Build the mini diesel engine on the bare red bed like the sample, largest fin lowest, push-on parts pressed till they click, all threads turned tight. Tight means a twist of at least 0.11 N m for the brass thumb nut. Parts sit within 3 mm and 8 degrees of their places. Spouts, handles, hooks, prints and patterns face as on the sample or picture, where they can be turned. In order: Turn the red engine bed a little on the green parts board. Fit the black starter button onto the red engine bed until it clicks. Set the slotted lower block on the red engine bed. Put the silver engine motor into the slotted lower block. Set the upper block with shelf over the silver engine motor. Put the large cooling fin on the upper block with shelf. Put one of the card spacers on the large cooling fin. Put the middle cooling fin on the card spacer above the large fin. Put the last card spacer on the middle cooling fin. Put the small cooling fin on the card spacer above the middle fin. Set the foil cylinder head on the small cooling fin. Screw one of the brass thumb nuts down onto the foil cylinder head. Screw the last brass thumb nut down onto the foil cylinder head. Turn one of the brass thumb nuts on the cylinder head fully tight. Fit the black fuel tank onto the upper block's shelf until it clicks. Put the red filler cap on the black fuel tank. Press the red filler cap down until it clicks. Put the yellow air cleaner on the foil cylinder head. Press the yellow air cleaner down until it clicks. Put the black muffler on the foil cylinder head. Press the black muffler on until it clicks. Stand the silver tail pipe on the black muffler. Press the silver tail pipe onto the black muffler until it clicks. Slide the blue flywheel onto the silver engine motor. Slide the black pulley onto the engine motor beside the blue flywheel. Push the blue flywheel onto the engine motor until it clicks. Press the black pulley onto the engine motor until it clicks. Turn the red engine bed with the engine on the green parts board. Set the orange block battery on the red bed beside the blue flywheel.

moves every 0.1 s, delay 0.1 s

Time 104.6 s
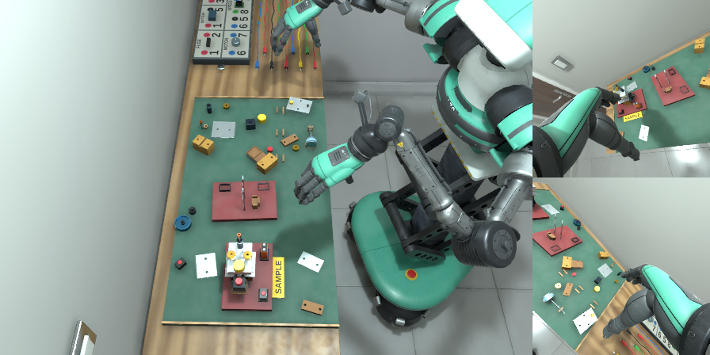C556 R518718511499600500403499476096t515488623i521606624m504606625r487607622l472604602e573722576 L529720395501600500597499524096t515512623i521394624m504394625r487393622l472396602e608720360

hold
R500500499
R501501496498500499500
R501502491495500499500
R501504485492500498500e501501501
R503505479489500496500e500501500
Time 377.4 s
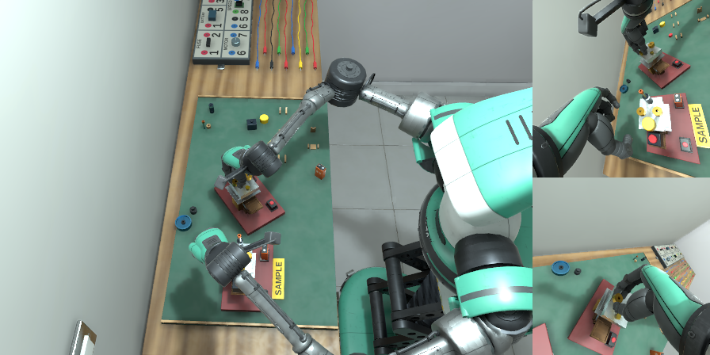C556 R476752422499600500437500578012t513532624i524559626m506558625r490543556l478541551e547712471 L471745363501600500548499412038t515490614i515417615m506457574r490459566l478461560e540730294

R500498499500445500500t500498500i500501500m500501500
R501498500500443500500t500498499i500502499m500501499
R501498500500442500500t500497499i500503499m500502499
R501499500499443500500i500503500m500502499e521510523
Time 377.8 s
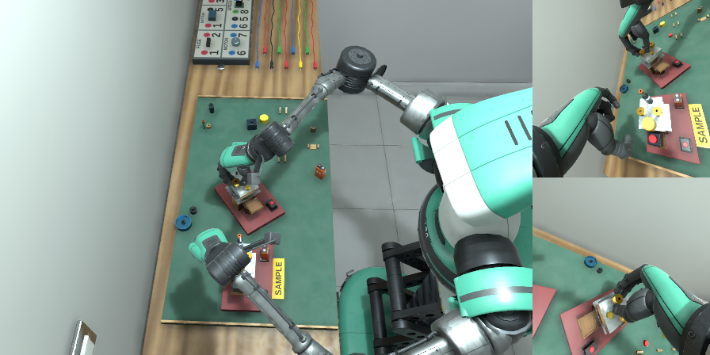C556 R476752422499600501401499512017t512529624i523560625m506561625r490543556l478541551e557715485 L471745363501600500548500412038t515490614i515417615m506457574r490459566l478461560e540730294

R500499500499444500500t500499500
R499499500499445500500t500501500
R499499500499446500500t501502501i500501500r500499502l500499501
R500500500499446500500t502502501m500501501r500497503l501497503
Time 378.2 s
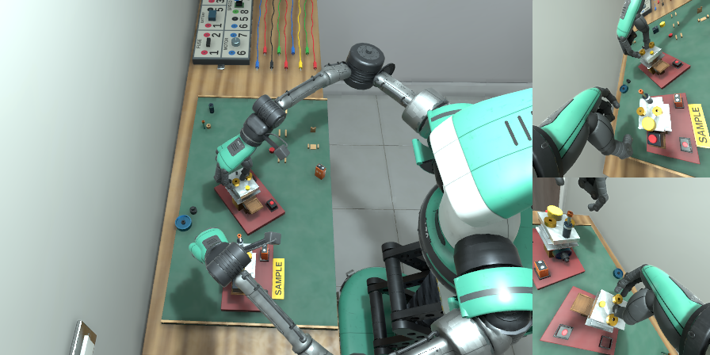C556 R476751422498600501421499438020t512528624i523563626m506562624r490543556l478541551e559719488 L471745363501600500548500412038t515490614i515417615m506457574r490459566l478461560e540730294

R500501500500445500500r500498506l501498505e480507479
R500501500500443501500r500499504
R500501500500442501500r500500503l500500503
R500502499500444500500r500500502
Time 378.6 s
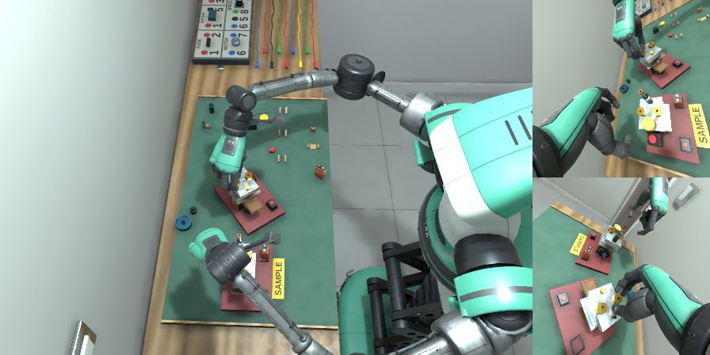C556 R476752422497600499487499401020t514529625i524564626m506563625r490540561l479539556e549722476 L471745363501600500548499412038t515490614i515417615m506457574r490459566l478461560e540730294

R500501499500461500500r500500502l500500502
R501500499500482500500t501500500r500500502
Rr500500502l501500502
Rr500500502
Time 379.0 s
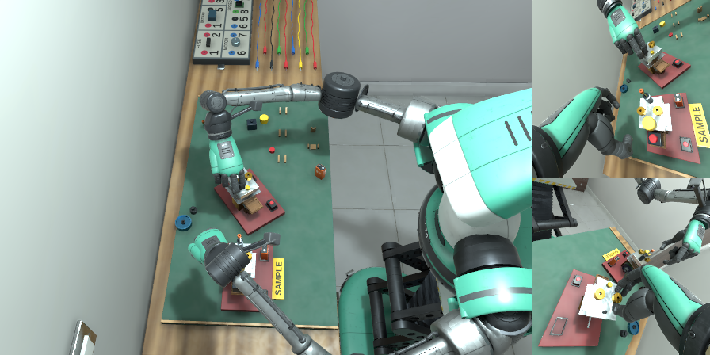C556 R476753421498600498532499405020t514529625i524564626m506563625r490540564l478539558e543721466 L470746362501600500548499412038t515490614i515417615m506457574r490459566l478461560e540730294

R501499501501500500500t501501499
Rr500500501
Rt500506500i500495500m500496500r500500501l500500501
R500500500t500504500i500494500m500495500
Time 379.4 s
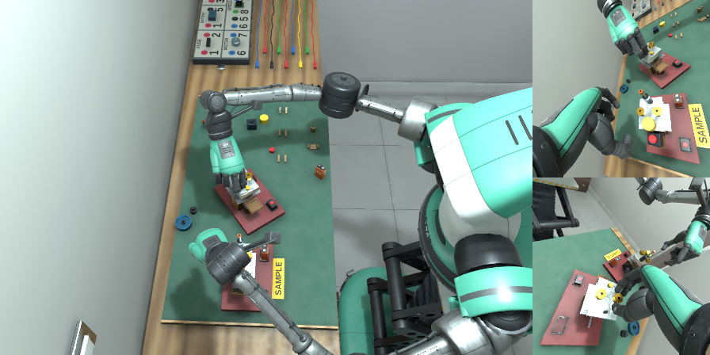C556 R476752422498600499532499405019t515529624i524564626m506563625r490540565l479539559e543721466 L471745363501600500548499412038t515490614i515417615m506457574r490459566l478461560e540730294

R500500500500501500500t500499500i500494500m500495500
R500500500500502500500t500505498i500498499m500499499
R500500500500503500500t501514496i499495498m500497498r500500498l500501498
R500500500500503500500t502522493i498492496m500494496r500500497l501500497
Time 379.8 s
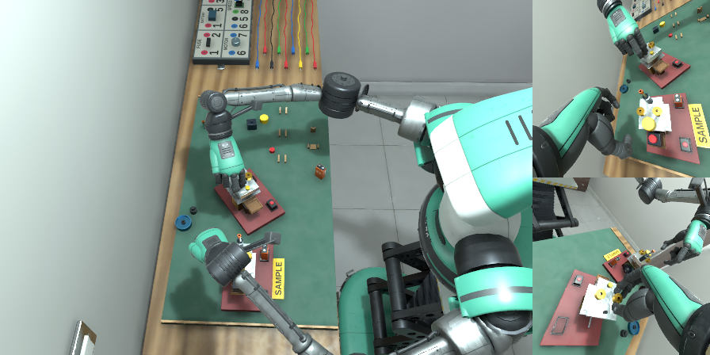C556 R476752422498600499531499405014t515531624i524560626m506559625r490540566l479539560e544721466 L471745362501600500548500412038t515490614i515417615m506457574r490459566l478461560e540730294

R500500500500512500500t503522492i498490496m500492496l501500497e506500513
R500500500500531500500i498489496r500500497l501501497
R501499500500548500500t503520493i498488496r500500497l501500497e529501545
R501499500499556500500l500500498
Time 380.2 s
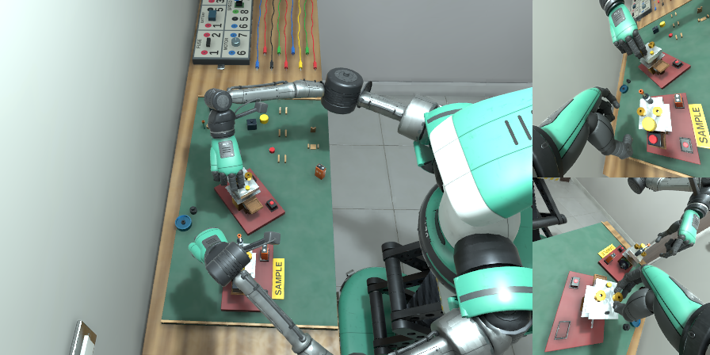C556 R476752422498600500502500400011t515533624i524560625m506558624r490540562l479540556e550721477 L471745363501600500548499412038t515490614i515417615m506457574r490459566l478461560e540730294

R501499499499557500500r500500497l500500498
R501499499499556500500
R501499498499555500500r500501497l500501498e519486517
R501499498499554500500
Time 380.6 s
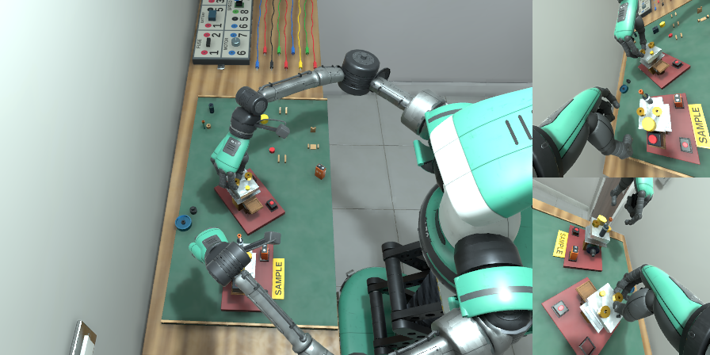C556 R476752422499600500430499429011t514533624i524560625m506558624r490540559l479540554e560718489 L471745363501600500548499412038t515490614i515417615m506457574r490459566l478461560e540730294

R500499498500554500500
R500499498500556500500t505521493m499493497r499501499l500501499
R500499498501557500500
R499499498501558500500e474487470
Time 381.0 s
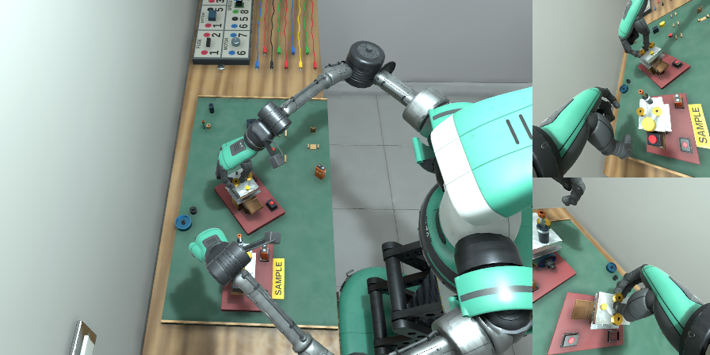C556 R476752422499600499400499497011t513533624i524560625m506558624r490541557l478541552e557714485 L471745363501600500548499412038t515490614i515417615m506457574r490459566l478461560e540730294

R499499498501558500500t506520493r500501499l500501499
R499499499501558500500
R499499499501553500500e474495458
R499499499501534500500
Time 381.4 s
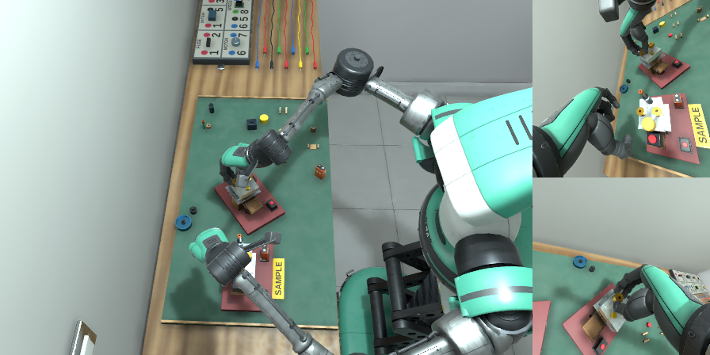C556 R476752422499600498428500570011t514533624i524559625m505558624r490542556l478542551e547711470 L471745363501600500548499412038t515490614i515417615m506457574r490459566l478461560e540730294

hold
hold
R500500500500500500500
hold
